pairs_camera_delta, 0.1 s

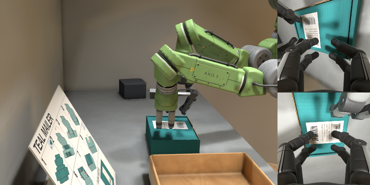R 121 52 1311, -14 96 25, -99 -13 -8, 37, tips 19 -29 147, 18 25 147, -18 25 147, -18 -26 147. L 84 83 1230, 2 65 76, -8 75 -65, 26, tips 18 23 147, 18 -19 148, -18 -19 148, -18 21 147. Base. Camera 517, 2 -97 -26

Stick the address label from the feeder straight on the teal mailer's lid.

R: position x=-17 y=+14 z=+3 rotation rx=+0.2 ry=+1.3 rz=-4.5 grip=-8 thumb thumb_x=+0 thumb_y=+5 thumb_z=+0 index index_x=+0 index_y=-5 index_z=+0 middle middle_x=+0 middle_y=-5 middle_z=+0 ring ring_x=+0 ring_y=+5 ring_z=+0 | L: position x=+7 y=+4 z=-43 rotation rx=-0.1 ry=+0.3 rz=-0.3 grip=+48 thumb thumb_x=+0 thumb_y=+23 thumb_z=-1 index index_x=+0 index_y=-25 index_z=-1 middle middle_x=+0 middle_y=-26 middle_z=-1 ring ring_x=+0 ring_y=+25 ring_z=+0 | base forward=+0 left=+0 turn_left=+0.0
